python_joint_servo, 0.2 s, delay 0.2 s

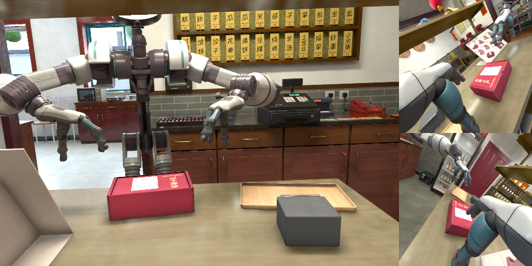R joints 81 61 -64 104 108 -50 -42, 686 -196 171, 9 24 -97, 33 91 25, 119, tips 21 -13 152, 30 130 154, 6 130 154. L joints 60 63 -42 114 73 -42 -2, 703 230 175, 25 -23 -94, -70 63 -34, 119, tips 21 14 152, 30 -129 154, 6 -130 155. Torso joints 500. Base. Camera 1620 1 386, -96 18 -19, 19 98 -4
right.servo_j([1.409, 1.068, -1.120, 1.819, 1.880, -0.868, -0.727])
right.gripper.move(0.119)
right.move_thumb(0.021, -0.013, 0.152)
right.move_index(0.030, 0.130, 0.154)
right.move_middle(0.006, 0.130, 0.154)
left.servo_j([1.041, 1.096, -0.732, 1.988, 1.273, -0.735, -0.034])
left.gripper.move(0.119)
left.move_thumb(0.021, 0.014, 0.152)
left.move_index(0.030, -0.129, 0.154)
left.move_middle(0.006, -0.130, 0.155)
torso.move(0.500)
base.move(0.000, 0.000, 0.000)

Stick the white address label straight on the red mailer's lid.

right.servo_j([1.406, 1.095, -1.107, 1.810, 1.919, -0.888, -0.767])
right.move_thumb(0.021, -0.014, 0.152)
right.move_index(0.030, 0.130, 0.153)
left.servo_j([1.043, 1.096, -0.731, 1.990, 1.271, -0.738, -0.031])
left.move_thumb(0.021, 0.013, 0.152)
